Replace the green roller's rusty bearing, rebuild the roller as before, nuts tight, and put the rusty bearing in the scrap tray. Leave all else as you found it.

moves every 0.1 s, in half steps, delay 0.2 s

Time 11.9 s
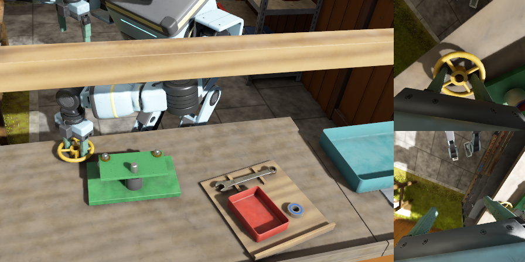C539 R416685586501600500578499437110e359667625 L428744509500600500584500446056e505678504

L531424495500502500500
L559428490500506500500
L587444482500510500500
L607464478500514500500
L618474477498514499500e612488495
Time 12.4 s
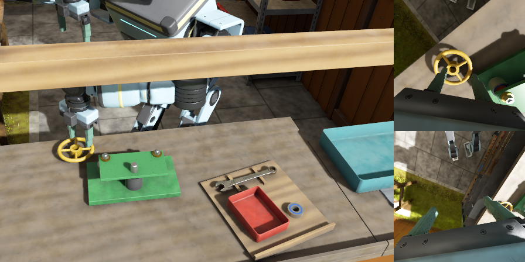C539 R416685586501600500578499437110e359667625 L435730508500600500583500444056e512671503

L618474477498514499500e618486504
L618476477501514498500
L617480478501514498500
L615490477501514498500
L607496478501512498500
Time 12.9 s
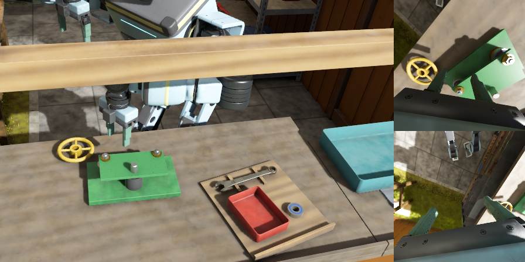C539 R416685586501600500578499437110e359666625 L465721501499600499575500434056e543668502

L583502484501510498500
L560504489498508499500
L532504493
hold
hold
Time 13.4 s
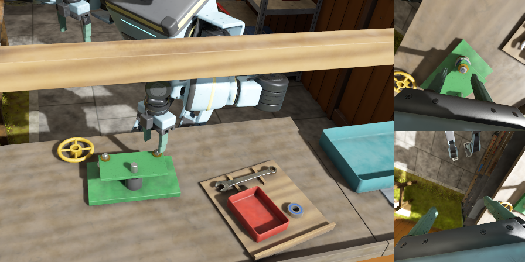C539 R416685586501600500578499437110e359667625 L490720496499600500568500427056e566672508

hold
L500514497501498498471
L500526497
L500528497500498500500
L498520499
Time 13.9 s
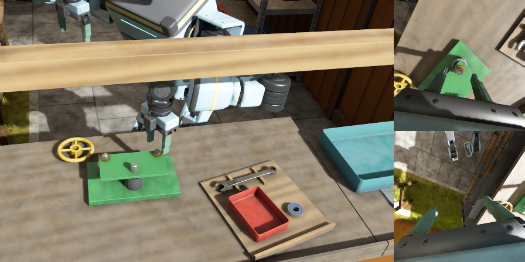C539 R416685586501600500578499437110e359667625 L491722495500600500568500427050e567673509

L500510500
L500504500
hold
hold
L500500500500500500473
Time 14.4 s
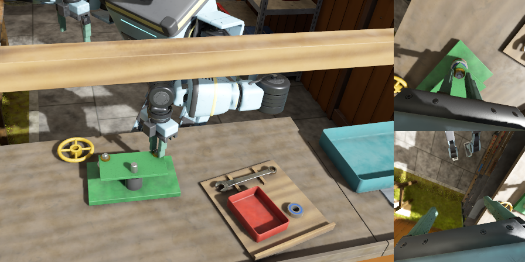C539 R416685586501600500578499437110e359667625 L491726495500600500569500427027e567674509

hold
hold
hold
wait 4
L500500500502452501500e500492500
L500498500502406501500
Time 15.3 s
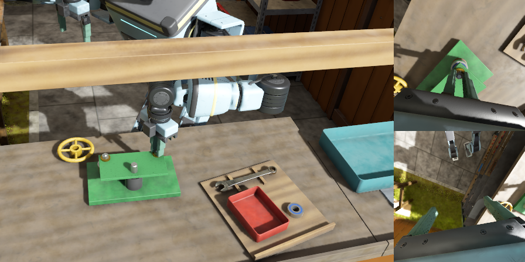C539 R416685586501600500578499437110e359667625 L491726495500600500568500427016e567674509

L500498500502388501500
L500498500502386501500
L500498500502384501500e498496499
L500498500500386500500
L500498500500386500500
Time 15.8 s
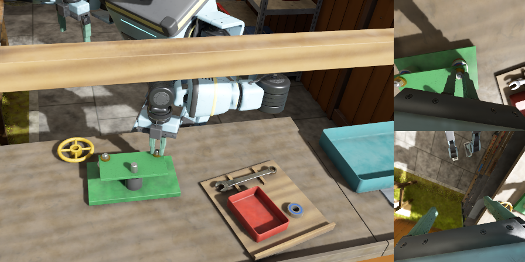C539 R416685586501600500578499437110e359667625 L491726495500600500600500493016e567674509

L500498500502386501500e500496500
L500498500502388501500
L498498499500386500500
L498498499500388500500
L498498499500386500500e503496500
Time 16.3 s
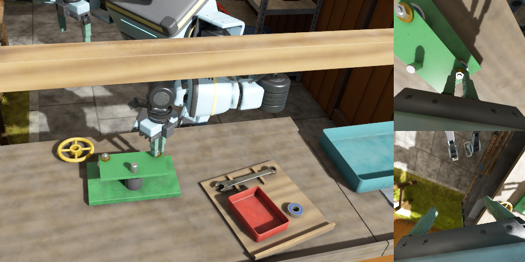C539 R416685586501600500578499437110e359666625 L491726495500600500555500583016e567673509

L498498499499386502500
L498498499499388502500
L498498499500388503500e501494498
L498498499502386501500
L498498499502386501500
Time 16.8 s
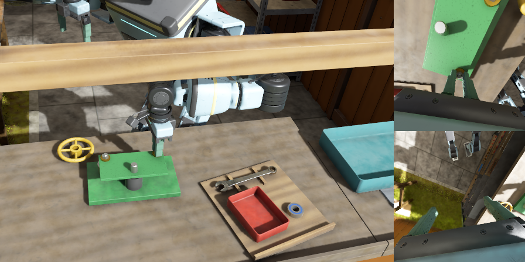C539 R416685586501600500578499437110e359667625 L491726495501600500456500590016e567673509

L498498499500388500500
L498498499499388502500e503496500
L498498499499386502500
L498498499500388500500
L498498499500388500500e501498498
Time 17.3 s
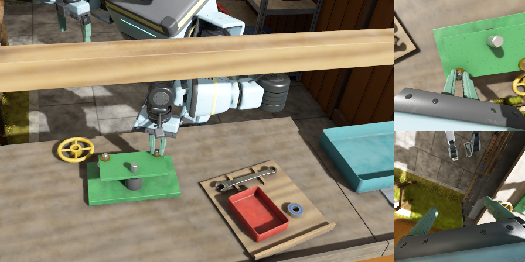C539 R416685586501600500578499437110e359666625 L491726495500600500400500507016e567672509

L498498499502388501500
L498498499500388503500e503496500
L500498500499388502500
L500498500500394500500
L500500500500434500500
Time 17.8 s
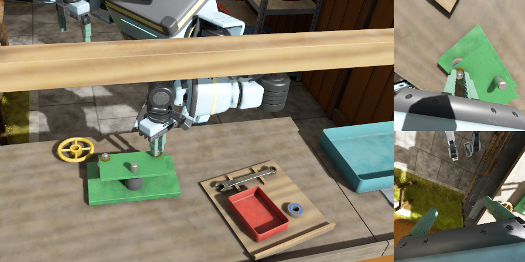C539 R416685586501600500578499437110e359666625 L491726495500600501444501417016e567672509

L500500500500474500500
hold
hold
L500500500500500500511
hold
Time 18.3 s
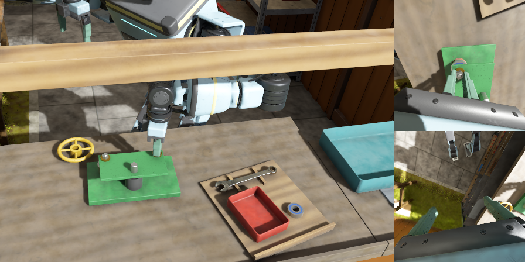C539 R416685586501600500578499437110e359666625 L491726495500600500491500400016e567672509

hold
hold
L500500500500510500500
L500500500500550500500e500494500
L500500500500592500500
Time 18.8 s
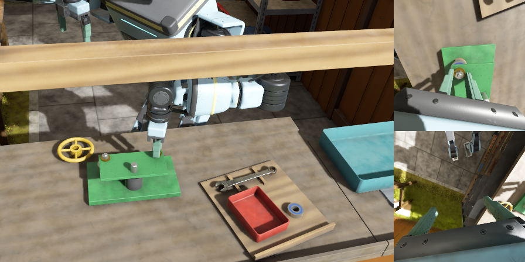C539 R416685586501600500578499437110e359666625 L491726495500600500492500400027e567672509

L500498500500612500500
L500500500498616499500
Re500498500 L500500500498618499500e500498500
L500500500498618499500
L500500500500618500500
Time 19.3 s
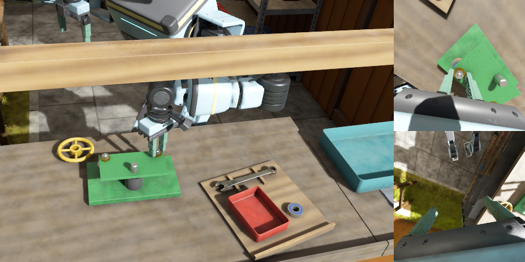C539 R416685586501600500578499437110e359666626 L491726495500600500424500435027e567672509

L500500500500616500500
L500500500500616500500e500498500
L500500500498616499500
L500500500498618499500
L500502500500620500500
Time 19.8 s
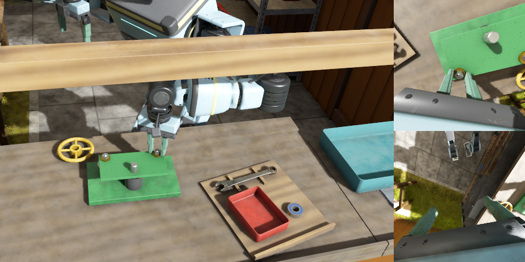C539 R416685586501600500578499437110e359666626 L491726495500600501407500538027e567673509

L501500498500618500500e501498498
L501500498498618499500
L499498502498618499500
L499498502500618500500
L500500500500616500500e504498501
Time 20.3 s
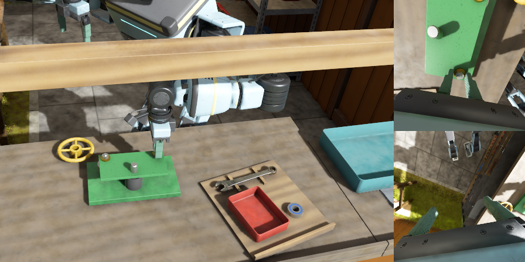C539 R416686586501600500578499437110e359666625 L491726495500600500491500600027e567673509

L501500498500618500500
L500500500498616499500
L500502500498618499500
L500500500500616500500e498496499
L500500500501618498500
